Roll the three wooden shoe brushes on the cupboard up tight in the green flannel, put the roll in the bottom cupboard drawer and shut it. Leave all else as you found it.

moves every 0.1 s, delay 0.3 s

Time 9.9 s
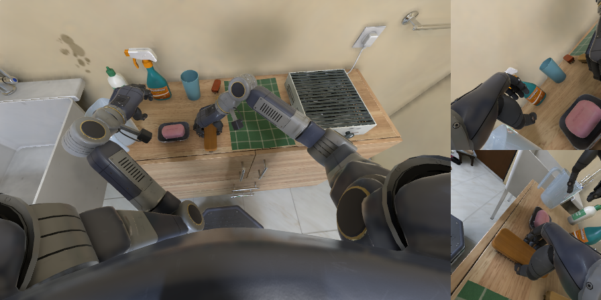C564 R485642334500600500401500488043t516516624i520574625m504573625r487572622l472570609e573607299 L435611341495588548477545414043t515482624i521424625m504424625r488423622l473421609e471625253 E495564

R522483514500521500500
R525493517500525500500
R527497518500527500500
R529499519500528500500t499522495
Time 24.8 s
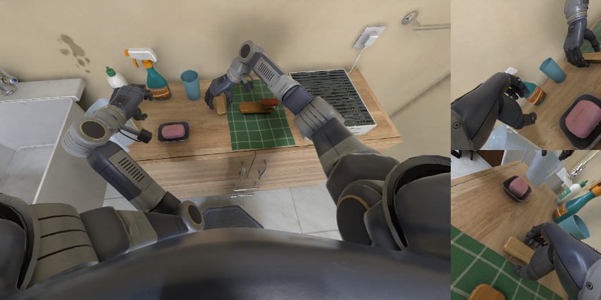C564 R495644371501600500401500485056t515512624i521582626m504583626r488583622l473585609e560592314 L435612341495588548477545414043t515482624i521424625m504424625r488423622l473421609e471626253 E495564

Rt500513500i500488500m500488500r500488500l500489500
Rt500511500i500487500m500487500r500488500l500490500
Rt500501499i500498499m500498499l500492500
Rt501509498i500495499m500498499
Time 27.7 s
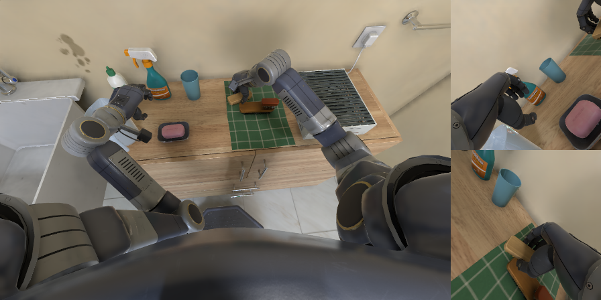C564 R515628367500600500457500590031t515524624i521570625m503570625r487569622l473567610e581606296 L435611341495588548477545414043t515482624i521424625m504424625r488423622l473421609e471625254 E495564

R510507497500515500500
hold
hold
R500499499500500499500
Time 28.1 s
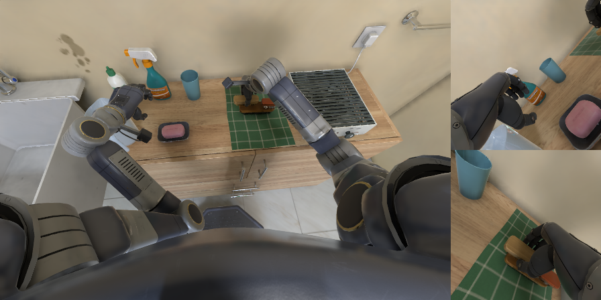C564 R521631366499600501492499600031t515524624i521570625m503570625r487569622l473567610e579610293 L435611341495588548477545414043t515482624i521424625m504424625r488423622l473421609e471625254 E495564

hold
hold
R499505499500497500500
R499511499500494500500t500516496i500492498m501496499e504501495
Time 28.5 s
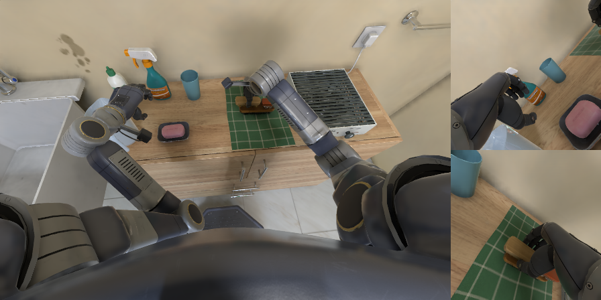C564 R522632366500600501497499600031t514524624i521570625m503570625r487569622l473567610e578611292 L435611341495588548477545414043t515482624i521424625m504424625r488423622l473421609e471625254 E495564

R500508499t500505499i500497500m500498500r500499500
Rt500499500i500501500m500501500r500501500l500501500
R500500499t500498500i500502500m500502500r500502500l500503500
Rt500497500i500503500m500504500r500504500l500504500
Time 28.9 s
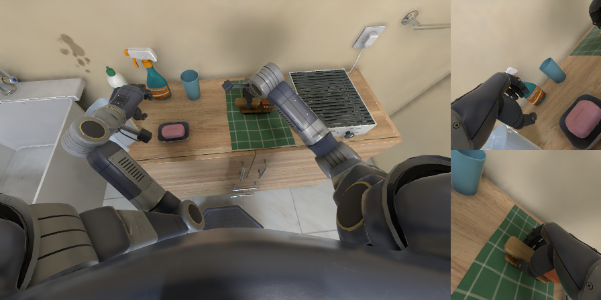C564 R522634366500600500492500600031t514524624i521570625m504570625r487569622l473567610e579611291 L435611341495588548477545414043t515482624i521424625m504424625r488423622l473421609e471625254 E495564

Rt500496500i500504500m500505500r500505500l500505500
Rt500493500i500507500m500506500r500508500l500512500
Rt501495500i500505500
hold
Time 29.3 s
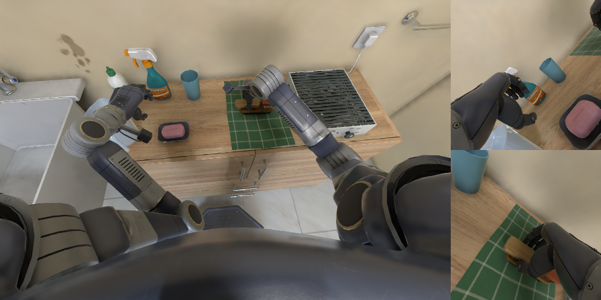C564 R522635366500600500492500600036t514521624i521572625m504572625r487571622l473569610e580611291 L435611341495588548477545414043t515482624i521424625m504424625r488423622l473421609e471625253 E495564

hold
hold
hold
R500484499
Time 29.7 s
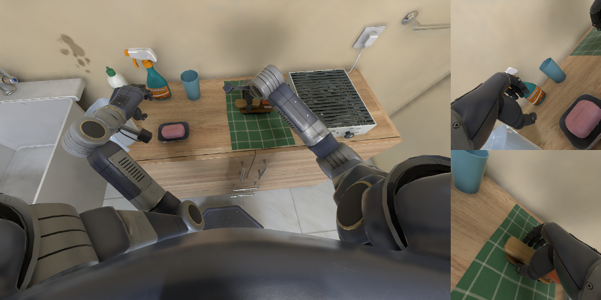C564 R522635366500600500492500600048t515515624i521578625m504578625r487579622l473581610e580611291 L435611341495588548477545414043t515482624i521424625m504424625r488423622l473421609e471625253 E495564

R500469499
R500461499500499500500
R499461499
R499474499e501485514
hold
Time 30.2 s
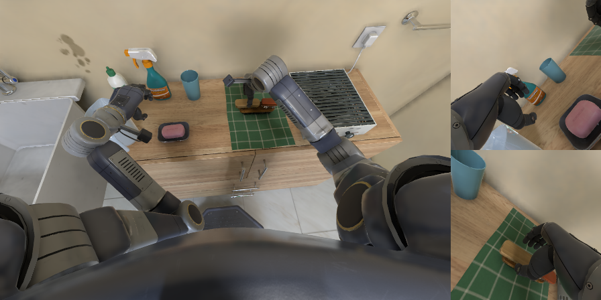C564 R522626366500600501491500600048t515515624i521578625m504578625r487579622l473581610e580609294 L435611341495588548477545414043t515482624i521424625m504424625r488423622l473421609e471625253 E495564

hold
hold
hold
hold
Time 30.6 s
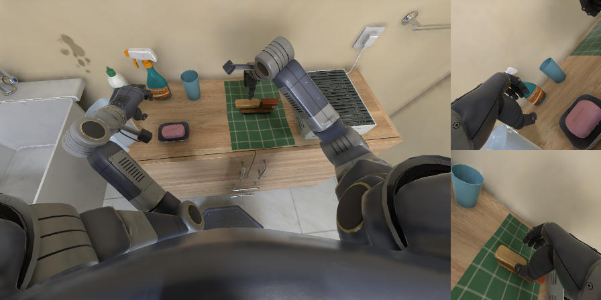C564 R522618366500600500491500600048t515515624i521578625m504578625r487579622l473581610e580604299 L435612341495588548477545414043t515482624i521424625m504424625r488423622l473421609e471625253 E495564

B500496500
B500486500
B499473500
L505499500500500501500 B499460499
L506498499 B499450499
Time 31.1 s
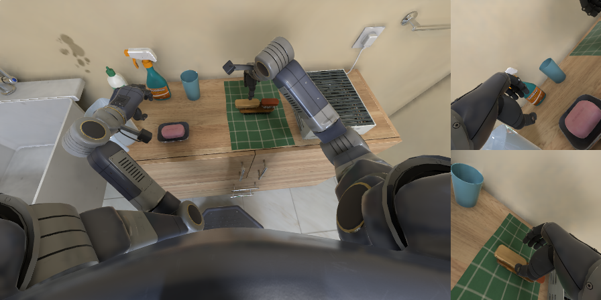C564 R522618366500600500491500600048t515515624i521578625m504578625r487579622l473581610e581604299 L435612341495588548477546414043t515482624i521424625m504424625r488423622l473421609e471626253 E495564

B499444499
B499444499
B500448500
B500456500
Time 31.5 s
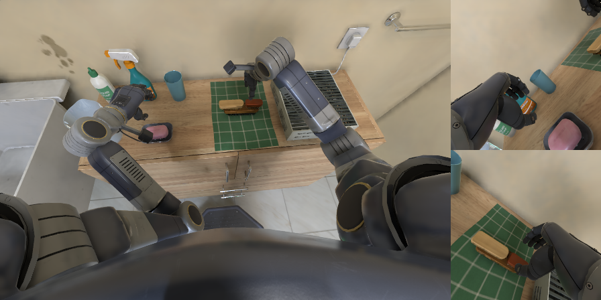C564 R522618366500600500491500600048t515515624i521578625m504578625r487579622l473581610e578604298 L435612341495588548477545414043t515482624i521424625m504424625r488423622l473421609e468626253 E495564

B499468500
B499481499
R496498498
hold
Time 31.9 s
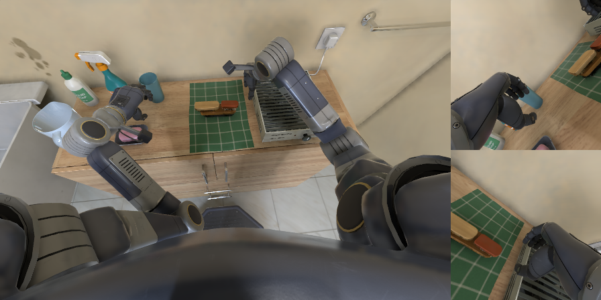C564 R521618366500600500491500600048t515515624i521578625m504578625r487579622l473581610e577604298 L434611341494588547477545414043t515482624i521424625m504424625r488423622l473421609e468626253 E495564

hold
hold
hold
hold
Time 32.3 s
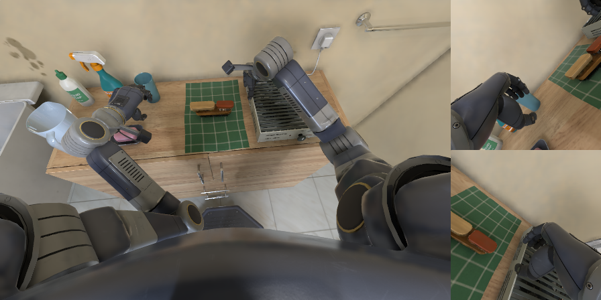C564 R521618366500600500491500600048t515515624i521578625m504578625r487579622l473581610e580604299 L434612341495588547477545414043t515482624i521424625m504424625r488423622l473421609e471626253 E495564

hold
hold
R497503487502488499500t500502500i500498500m500498500r501498500l500499500 L512504492497512504500
R495506476504476497500t500506500m500499500l500498500 L525509485494523508500
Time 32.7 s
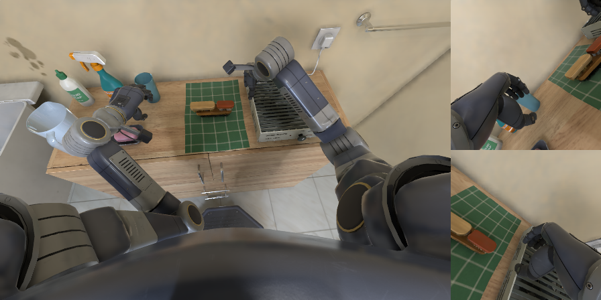C564 R522618366500600500491500600048t515515624i521578625m504578625r487579622l473581610e580604299 L435612341495588548477545414043t515482624i521424625m504424625r488423622l473421609e471626253 E495564

R495507472504473497500t500502500i501500500m501500500 L530510482494527510500
R494507471504472497500i500499500m500499500e514509478 L530510482494528510500e497500507
R494508472504472497500e514507478 L529511482493527510500e501498510
R495508473504473497500i500499500m500499500e512506479 L530510483493527510500
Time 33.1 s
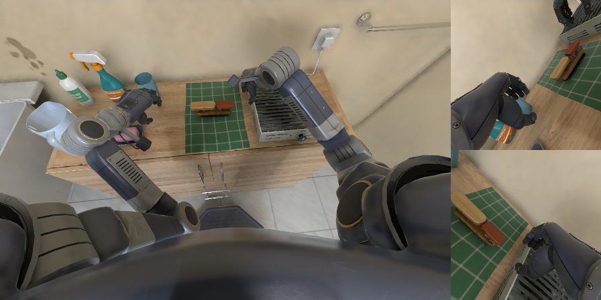C564 R521620360502600504468497595043t515518624i521577625m504577625r488578622l473580610e583607294 L442614337498590543455538419043t515482624i521424625m504424625r488423622l473421609e468627253 E495564

R495508473503473497500 L530510483493527509500
R494508472503472497500 L530510483493527509500
R494508472504472497500 L528512484493525509500
R495508472504473497500 L524515486494522508500
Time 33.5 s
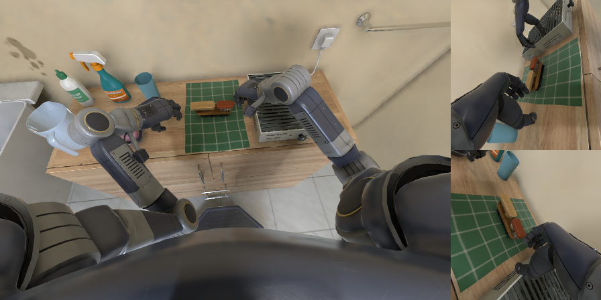C564 R518623348504599512432494573043t515518624i521576625m504576625r488577622l473579610e589610284 L456619329500594535421521443043t515482624i521424625m504424625r488423622l473421609e467626255 E495564

R495508473504473497500 L518521489496516505500
R495508474503474497500e510496492 L513528492497511503500
R495510476503477497500e508496494 L508533495
R496515479503480498500 L504533497500501500500
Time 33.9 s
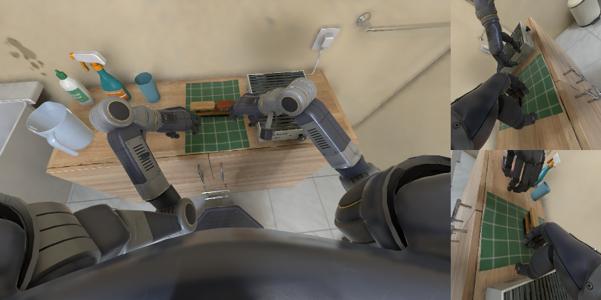C564 R516627336502598519408494538043t515518624i521576625m504576625r488577622l473579610e592612276 L467626323498597526404505474043t515482624i521424625m504424625r488423622l473421609e466626256 E495564

R497523484501487498500 L500521498
R498528489500493499500 L499507499
R499519494 L500500499
R500506498
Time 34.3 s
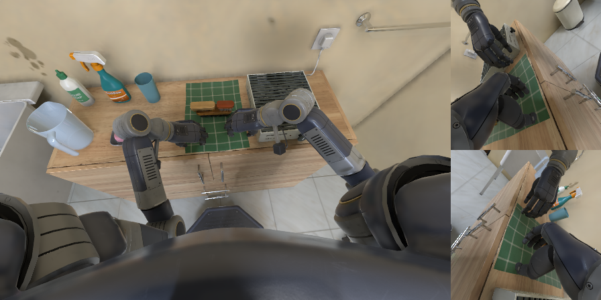C564 R514632328498597524400496508043t515518624i521576625m504576625r488577622l473579610e596612272 L470638321497597524402502480043t515482624i521424625m504424625r488423622l473421609e459630246 E495564

hold
hold
R500510500 L500510499
R500519500501499500500 L500519499
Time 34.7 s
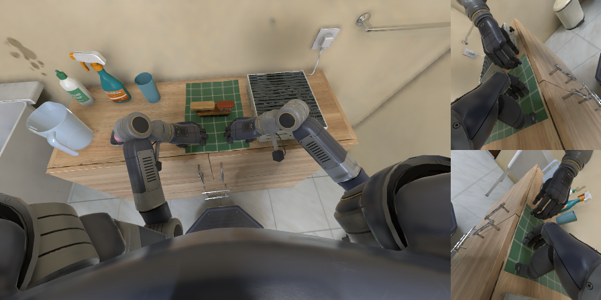C564 R513640325498597524400497501043t515518624i521576625m504576625r488577622l473579610e595614267 L470640321498597524402503480043t515482624i521424625m504424625r488423622l473421609e458630244 E495564

R500518499 L500518499
R500513499 L500513499
R500508499 L500508499
R500508500499500499500 L499508500
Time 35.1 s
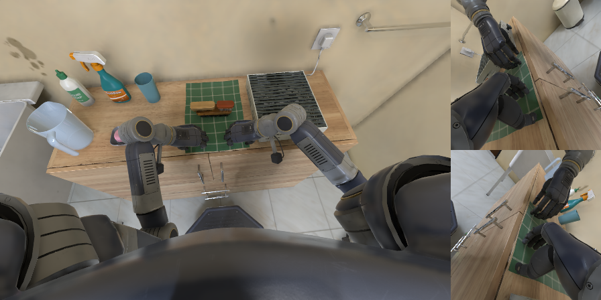C564 R513644325497597524400497501043t515518624i521576625m504576625r488577622l473579610e594615265 L470644321498597524402502480043t515482624i521424625m504424625r488423622l473421609e455630241 E495564

Ri501501500
Rt503500500
Rt502504500i501497500m500496500r500495499l500498500 Lt502496500i501503500m500504500r500504500l500503500
R499505501t502505500m500495500r500494499l500497500 L500506501t501495500i501504500r500505500l500504500
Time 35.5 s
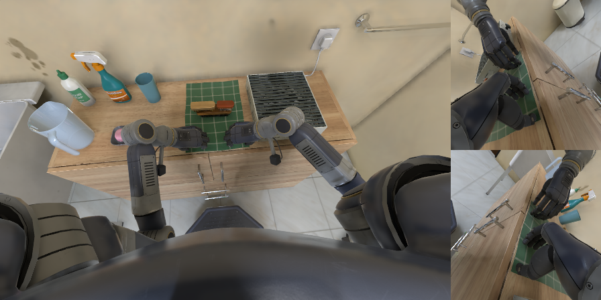C564 R513646326498597525400497501044t513517624i520575625m504576625r488577622l473579610e594616265 L471646322498597525402503480044t514483624i520425625m504424625r488423622l473421609e453631241 E495564

R498503501499500500500 L501504501m500504500r500505500
R498503501i501496500m500495500r500495500l500497500 L501503501m500504500r500505500l500504500
R497503500t502504500m500495500r500496500l500497500 L501503501t502495500i501504500m500504500r500505500l500504500
R497503500i500496500m500495500r500496500l500497500 L502504501500500499500t502495500m500504500r500505500l500504500
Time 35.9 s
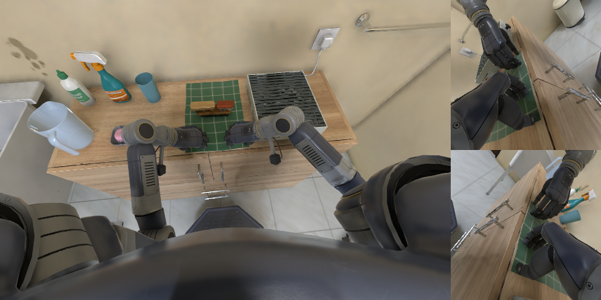C564 R513646326498597525400497501040t513518624i521575625m504572625r488573621l473577610e594616265 L471646322497597525402503480042t514484624i520426625m504427625r488427622l473424609e453631241 E495564

R497503500t502505500m500495500r500496500l500496500 L502504500i500503500m500504500r500505500l500504500
R497503500500500501500i500497500m500495500r500496500 L502504500t502494500i500503500m500504500r500505500l500505500
R497503500t501505500i500497500m500495500r500496500l500496500 L503504501i500503500m500504500r500505500l500505500
R497503500499500501500t501506500i500497501m500495500r500496500l500495500 L503504501500500498500t502493500i500503500m500504500r500505500l500505500
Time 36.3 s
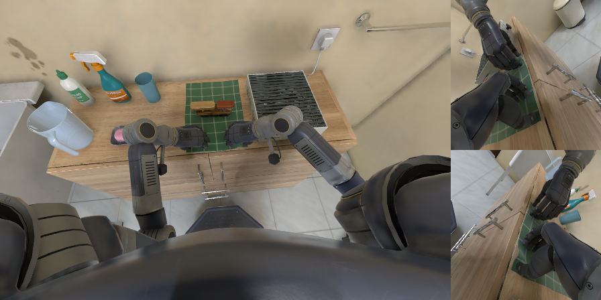C564 R512646326498597525400497501034t514519624i521571625m504567625r488568621l473574610e593616266 L472646322498597525402503480036t513482624i521430625m504432625r488432622l473428609e453631241 E495564

R496504500499500502500i500497501m500495500r500496500 L503504501t502492500i500503501m500504501r500505500l500505500
R496504500t502507500i500497500m500495500r500496500l500495500 L503504501500501498500i500503501m500504501r500505500l500506500
R497504500t503507500i500496500m500495500r500496500l500494500 L503504501t503490499i500504500m500505500r500505500l500506500
R496504500500500502500i500495500m500495500r500496500l500494500 L503504501500500498500t503490499i500505500m500506499r500505500l500506500
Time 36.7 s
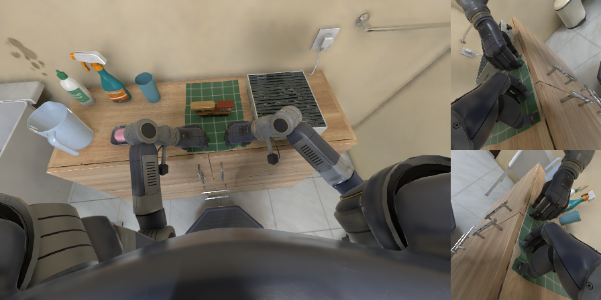C564 R511646326497597524400496501027t513521624i521567625m504561625r488563621l473568610e593616266 L473646322499597525402504479032t512482625i521433625m504437625r488438622l472434609e453631241 E495564

R496504500t503509500i500496500m500495500r500496500l500494500 L503504501i500505500m500506500r500505500l500506500
R496504500499499501500t503510500i500495500m500495500r500496500l500494500 L503504501t503492500i500504500m500505500r500505500l500506500
R495504500t503511499i500495500m500495500r500496500l500494500 L502503501t503493500i500504500m500505500r500506500l500506500
R497502500t504511499m500495500r500496500l500494500 L501502500t502493500i500504500m500506499r500506500l500506500
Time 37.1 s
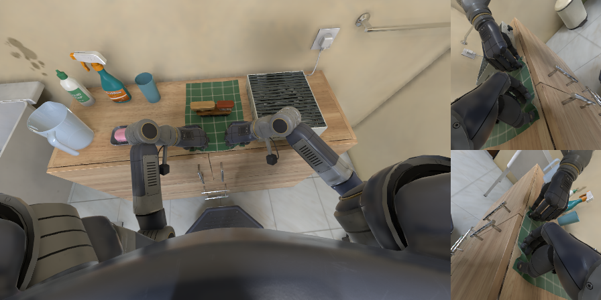C564 R510646326495597525400495501022t512522625i521562625m504555625r488559621l473562610e592617265 L474646322500597525402505480023t512478624i521438625m504442625r488444622l472441610e453631240 E495564

R498500500t504511499i500495500m500495500r500496500l500494499 L501500500t502492500i500504500m500505500l501505500
R500493500i500495500r500496500l500494499 L500493500t502492500i500505500m500505500
R500486499t501506500i500495500r500496500 L499486500t501493500i500505500e514498509
R499489498t500506500i500494500r500496500 L500489499t501493500i500505500
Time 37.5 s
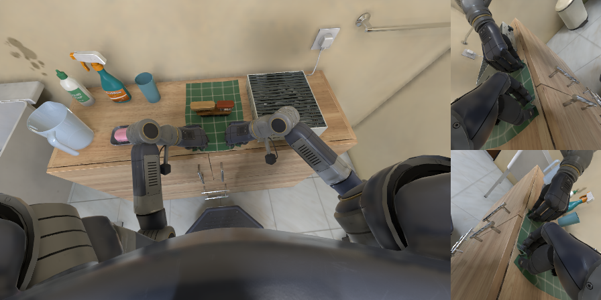C564 R509646326495597524400494500006t513532624i521556625m504549626r488553621l473554610e592617266 L475646322500597525402506480009t513471625i521444625m504449625r487451622l472449610e453631240 E495564

Rt500507500i500494499 L500496498t501493499i500506499
R500499499t500508499i500494498r500498500 Lt500492499i500506498
Rt500509498m500497498 Lt500491499
Rt501514495i499492497m500495497 Lt501491497m500504498
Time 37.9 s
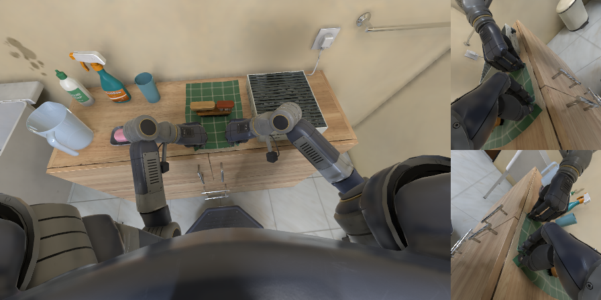C564 R508642325494597524400494500000t515535625i521553626m504548627r488549622l473550609e592616267 L475642322501597525402506480000t515465625i521448626m504452626r488453622l473451610e457630242 E495564

Rt501519493i498489496m501493496 Lt502486495i499508497m500506497
Ri498488496 Lt502482493i499511496m501507496
hold
R500500497 L499500497
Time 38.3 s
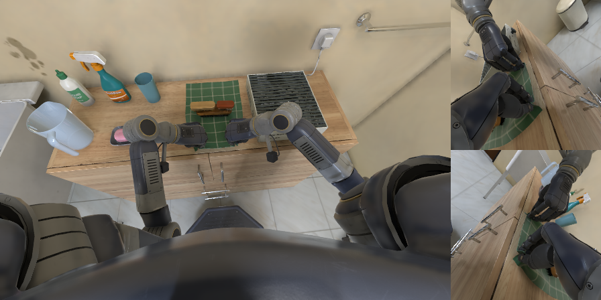C564 R509642325494597524400494500000t515537626i522552626m503550627r488547622l473549609e592616267 L475642322501597525402506480000t514462626i521449626m504450627r488453622l473451610e457630242 E495564

R502499491 L499500491
R503499485 L499499485
R504500483 L499499482
R504500483 L498500482
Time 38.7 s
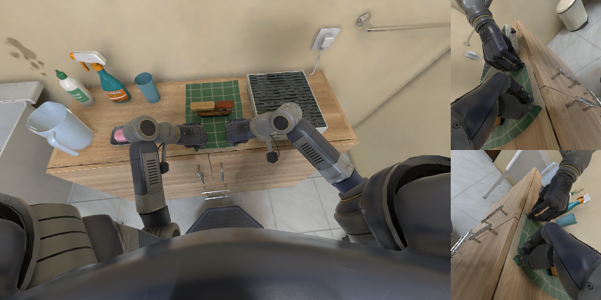C564 R509642325494597524400494500000t515536625i520551626m504549627r488547622l473549609e592616267 L475642322501597525402506480000t515462625i522449626m505451626r488453622l473451610e456630242 E495564

R504500483 L498500482
R504500485 L498500484
R504500491 L498500490
R503500497
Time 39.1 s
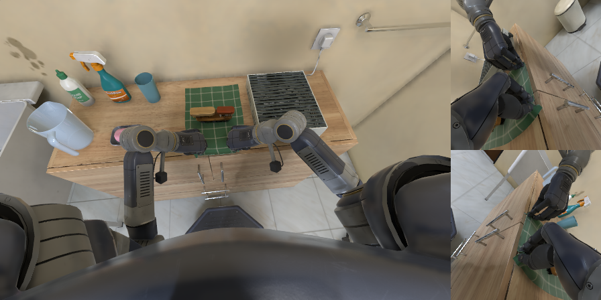C564 R510642318494597524400493500000t515536625i520552626m505549627r488547622l473549609e593617260 L475642314501597525402506480000t515462625i522449626m505451626r488453622l473451610e447631235 E495564

hold
hold
hold
L498500499500500500500
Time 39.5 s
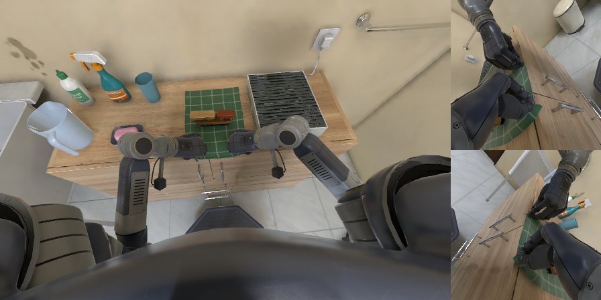C564 R511642314494597524400493500000t516536625i520552626m505549627r488547622l473549609e595617257 L475642311501597525402506480000t515461625i522448626m505451626r488453622l473451610e440630231 E495564

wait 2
R501490513499500499500 L496490512499500501500
R500480525498500499500 L495478525498500500500e566501548
R500477531498500499500e500489544 L496473531497500500500e566492560
R499476533498500500500e502482546 L495472533497500500500e551484562
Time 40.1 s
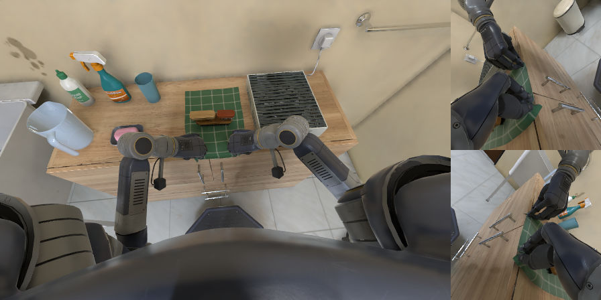C564 R511642314494597524400493500000t515536625i520552626m505549627r488547622l473549609e595617257 L475642311502597525402507480000t515461625i522448626m505451626r488453622l473451610e440630230 E495564

R498475531497500500500 L494473531497500500500
R498477529497500500500 L494475529497500500500e510483550
R497480531497500500500 L494478532497500500500e485488545
R497483536496500499500 L493481537496500500500e478486544
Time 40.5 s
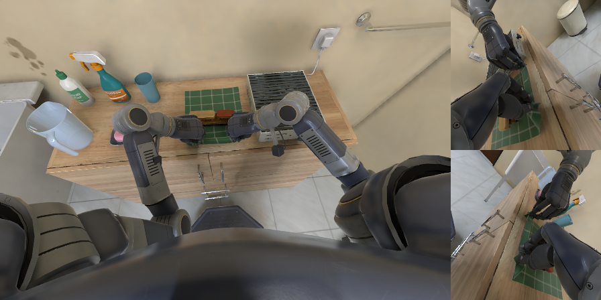C564 R510634324494598521400494500000t516536625i520552626m505549627r488547622l473549609e593612274 L474633321503597522402507480000t515461625i522448626m505451626r488453622l473451610e465627253 E495564

R496487539495500500500 L492486540495500500500e485481542
R497495540495500500500 L493494541495500499500
R498503536495500500500 L494503538496500499500
R498508529496500500500 L494511532497500500500
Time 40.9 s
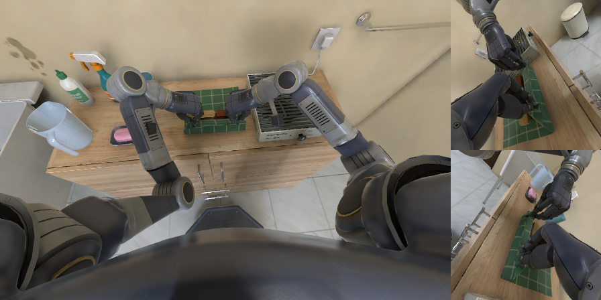C564 R509624340494599514400494501000t516536625i520552626m505549627r488547622l473549609e592603291 L473622338504599516402507480000t515461625i522448626m505451626r488453622l473451610e463621274 E495564

R499508520498500500500t501517494i500490496m500495497r499501500l500501501 L495516524498499500500
R500504510t500507497i501501500m499503499r499508501l498508501 L496516515499499500500
R501495503t500503498i501502499m499506498r500508500l499507500 L496511508500500500500t501485494i498510496m500505497r500499500l499499500
R502483502t499491499i500514499m500515500r499519501l500519500 L497505503t501495497i498501499m499496499r499492501l498493500
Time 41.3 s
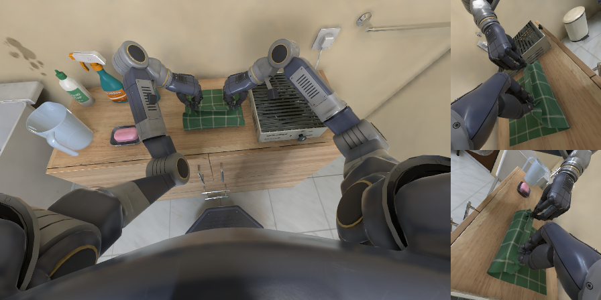C564 R507625355494600506400494501000t516536625i520552626m505549627r488547622l473549609e586597301 L471624353505600508402506481000t515461625i522448626m505451626r488453622l473451610e461613286 E495564

R502480512505500500500t499478499i500524498m500527500r500520500l501521500 L498496501t500500499i499497500m499494499r500492500l499493500
R499488533512500500500t499475500i499523498m501521500r501515500l501519500e495486513 L497484501t500512500i499491499m500482501r500484500l500483500
R496497550517501499500t500486500i500514499m500513499r501510499l501511500e489487515 L495480511504500501500t501523501i499477499m500480500r500475500l501482500
R495502556519501499500t500496500i500502500r500507499l500505499e484491514 L492486530511499503500t500523500i499479499m500479499r500481500l500482500
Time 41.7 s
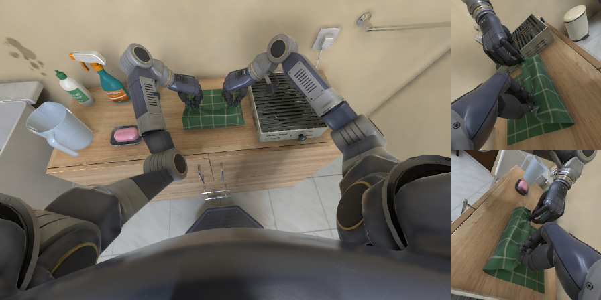C564 R507623358494600505400494501004t516537624i521557626m504556625r487557622l471558609e585595303 L470629358505600506402507480000t515461624i522448626m504450626r487451622l472450610e459612288 E495564

R495505554519501499500e482495511 L490493544517499504500t500513500i500484500m500488499r500488499l500489500
R496509550518501499500r500503500e482498509 L490497550520499504500r500496499l500491499
R497516539515501500500t500501500l500501500e483502506 L491501549519499504500
R498523523509501500500 L492507544517499504500
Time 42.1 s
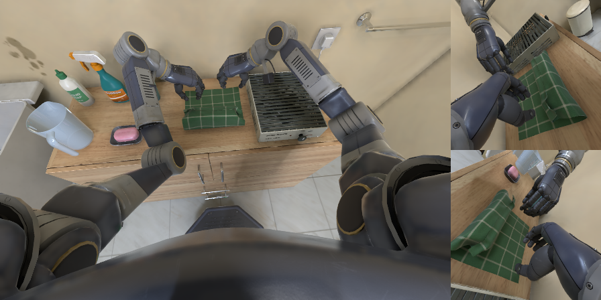C564 R507621378495596527400495501047t515516624i521578625m504577625r488574621l473578610e581590309 L468622365503599514402506480034t515479625i521429625m504429625r487427622l472430610e458608292 E495564

R499530511 L493514534514499503500
R499535504502500500500 L496523519509500502500
R500529501 L498529508
R499514499 L499534503502500500500
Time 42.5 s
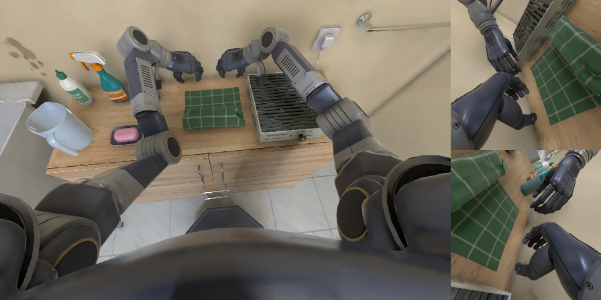C564 R506628396496589545400495501045t515517624i521577625m504577625r488577621l472579609e574591311 L464623387497592539402505480044t515483624i521424625m504424625r487423621l472421609e456603296 E495564

L500528501
L500514499
L500502499
hold
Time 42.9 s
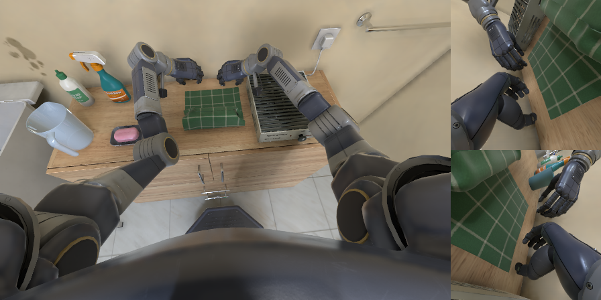C564 R506639398497588547400496501045t515517624i521577625m504577625r488577621l472579609e571595309 L463634393495589546402505481044t515483624i521424625m504424625r487423621l472421609e454605295 E495564

hold
R500499499
R500500499 L500500499
R500507499500499500500 L501508498500499500500
R499516500500498500500 L501516497500498500500
R499517500 L501517498
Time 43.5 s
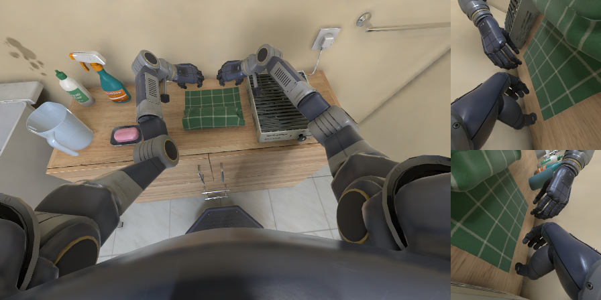C564 R505640398496588547400495501045t515517624i521577625m504577625r488577621l472579609e571595309 L463639394495588547402505481044t515483624i521424625m504424625r487423621l472421609e454606294 E495564

R499513499t500503500i500497500m500497500r500497500l500496500 L500513499t500496500i500503500m500503500r500503500l500505500
R499507499t500505500i500495500m500495500r500495500l500494500 L500506499t500494500i500505500m500505500r500505500l500507500
R499503498500500501500l500494500 L502503498i500505500
R498503499i500495500m500495500r500495500l500494500 L503503499500500499500t501495500i500505500m500505500r500505500l500506500
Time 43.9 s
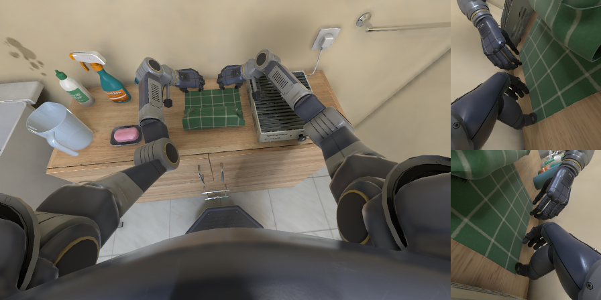C564 R505646398496588547400495499044t515517624i521577625m504577625r488577621l472579609e568597309 L463646394495588547402505479044t515483624i521424625m504424625r487423621l472421609e454608293 E495564

R498503499t501504500i500495500m500496500r500495500l500495500 L503503500t501495500i500506500m500505500r500505500l501506500
R497503499500500500500i500495500m500496500r500495500l500495500 Li500505500m500505500r500505500l501506500
R498503499500500501500t501504500i500495500m500496500r500495500l500495500 L502503500500500499500t502495500i501506500m500505500r500505500l500505500
R498503499t501504500i500495500m500496500r500495500l500495500 L502503500t501494500i501506500m500505500r500505500l500504500
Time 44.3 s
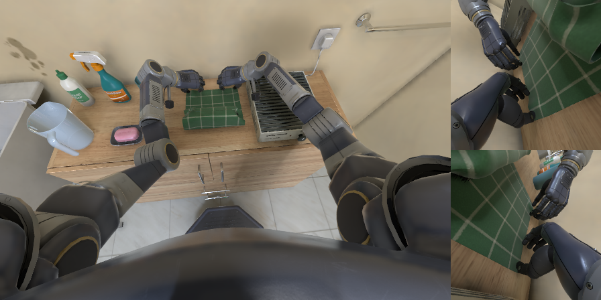C564 R504646399494588547400494499036t514520624i521572625m504571625r488571621l472572609e567597309 L464646394495588547403506478035t513479625i521428626m504430625r487429621l472429609e454608293 E495564

R498503499499500501500t501505500i500495500m500496500r500495500l500495500 L503503499500500499500i500506500m500505500r500505500l500504500
R498503499t502505500i501495500m500496500r500495500l500495500 L502503499500500498500t501494500i500506500m500505500r500505500l500504500
R498503499500500501500t502505500i501495500m500496500r500495500l500495500 L502503499t501494500i500506500m500505500r500505500l500504500
R498503499500500502500t502505500i501494500m500495500r500495500l500495500 L502503499500500498500t501494500i500507500m500505500r500505500l500504500
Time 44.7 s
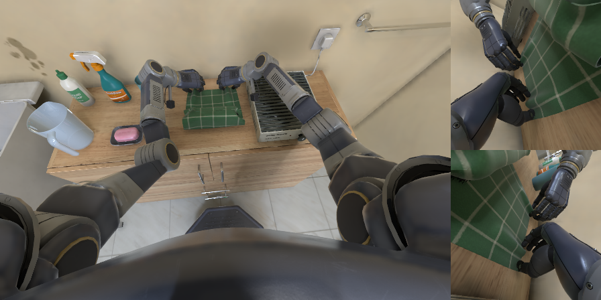C564 R503646399493588547400492499029t513523624i520567625m504566625r488565621l472565609e567598309 L465646395496588548403508478023t514473625i521434626m504436625r487435621l472435609e454608293 E495564

R498503499500500502500t502505500i500494500m500495500r500495500l500495500 L502503499t501494500i500507499m500505500r500505500l500504500
R498503499t502506500i500494500m500495500r500495500l500495500 L502503499499500499500t501494500i500508499m500505500r500505500l500504500
R497503499499500501500t501506500i500493499m500495500r500495500l500495500 L502503499499500499500t501494500i500508499m500505500r500505500l500504500
R497503499t501506500i500493499m500495500r500495500l500495500 L502503499t501494500m500505500r500505500l500504500
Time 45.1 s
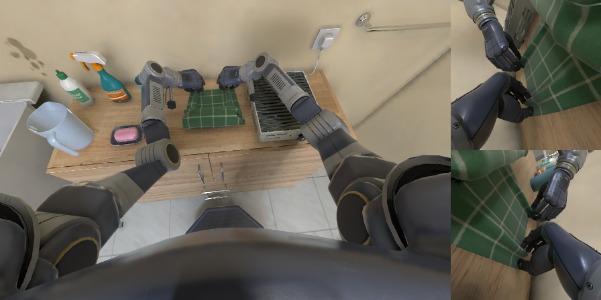C564 R502646399490588547401490499019t513527624i521563626m504561625r488559622l472559609e566598309 L466646395499587549403511478011t514467625i521440626m504442625r487441622l472440609e455608293 E495564

R498503498t501506500i500493500m500495500r500495500l500495500 L501503499t501494500i501507499m500505500r500505500l500504500
R499502498t501506500m500495500r500495500l500495500 L500502499t500493500i501507499m500506500r500505500l500504500
R500500498t501505500i500494499m500495500r500495500 L500500499t500492499i500507498r500505500l500505500
R501494497t500505500i500493498m500495500 L500494496i499504499m500501500
